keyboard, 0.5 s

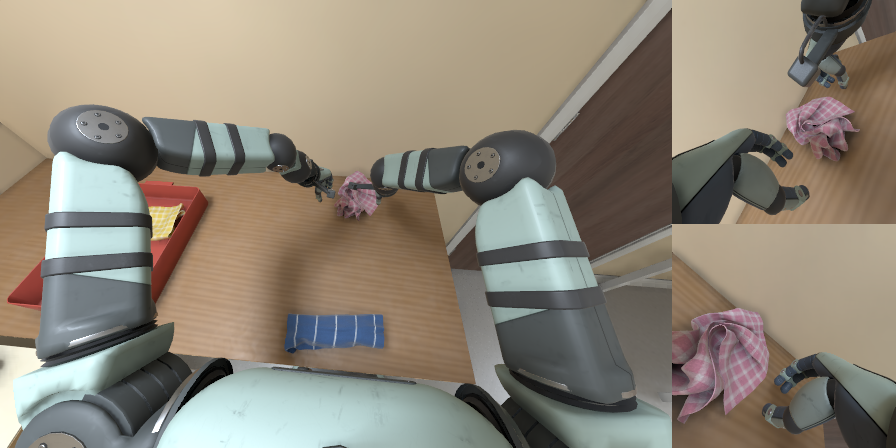R 145 557 489, 0 100 1, 36 -1 93, 24, tips 13 22 104, 20 59 105, 5 59 105, -9 34 55. L -37 503 462, 1 100 0, -39 0 -92, 35, tips 13 -15 104, 20 -63 105, 5 -63 105, -8 -34 55. Base. Head 5 55. Camera 637, 0 82 57, 100 0 0

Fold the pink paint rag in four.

R> a15 f32 w15 e7 z3 thumb -1 -3 0 L> x1
